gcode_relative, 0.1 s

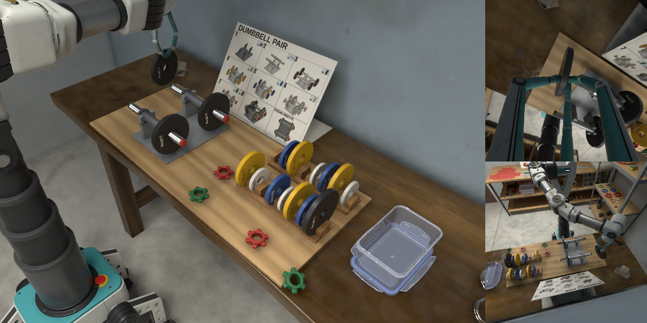R 615 189 192, -1 0 -100, 0 -100 0, 5, tips 0 -17 198, 6 2 200, 1 3 196. Base. Camera -70 -881 797, 53 53 -66, 71 -71 0

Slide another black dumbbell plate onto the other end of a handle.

G91 G1 X-0.2 Y0.2 Z-6.3 A0.0 B0.0 C0.0 S64.6
